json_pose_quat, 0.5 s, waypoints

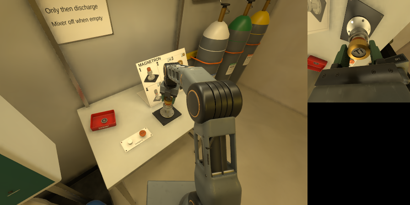R 560 87 135, -1 0 -100, -34 -94 0, 50. Base. Head 1 44. Camera 22 167 637, 71 1 -70, 1 -100 0
{"arm": {"position": [0.560, 0.087, 0.135], "rotation": [0.001, -0.985, 0.171, 0.004], "gripper": 0.050}, "base": [0.000, 0.000, 0.000], "head": [0.010, 0.777]}

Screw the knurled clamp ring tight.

{"arm": {"rotation": [-0.002, -0.747, 0.665, 0.001], "gripper": 0.042}}
